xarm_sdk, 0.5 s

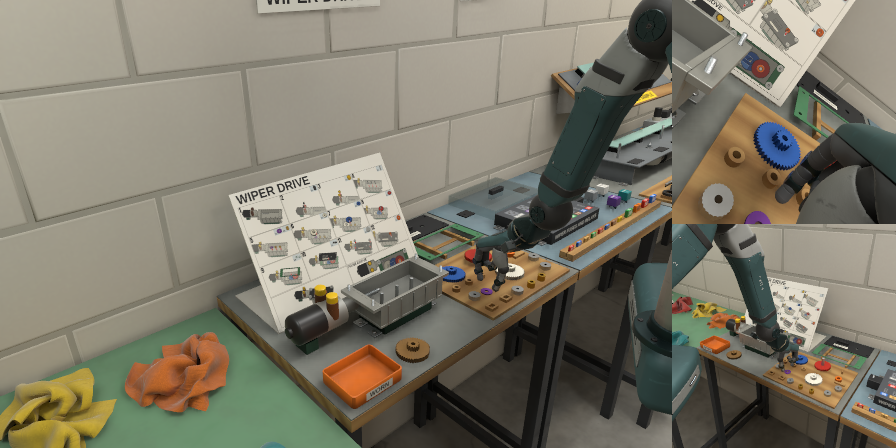R 344 438 889, -4 4 -100, 63 78 1, 20, tips 15 22 124, 15 71 126, 7 43 74. Base. Camera -648 315 1472, 82 40 -41, 43 -90 -4
arm.set_servo_cartesian([344.2, 437.9, 889.0, 179.4, -3.1, 141.0])
arm.set_gripper_position(177)
arm.move_thumb(15.2, 22.1, 124.2)
arm.move_index(14.9, 71.4, 125.6)
arm.move_middle(6.7, 43.0, 73.7)
base.move(0.0, 0.0, 0.0)

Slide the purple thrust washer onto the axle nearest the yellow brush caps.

arm.set_servo_cartesian([345.6, 437.1, 882.6, 179.4, -3.2, 141.0])
arm.set_gripper_position(179)
arm.move_thumb(15.3, 21.9, 124.2)
arm.move_index(14.7, 71.5, 125.6)
arm.move_middle(6.6, 43.2, 73.3)
base.move(0.2, 0.0, 0.0)
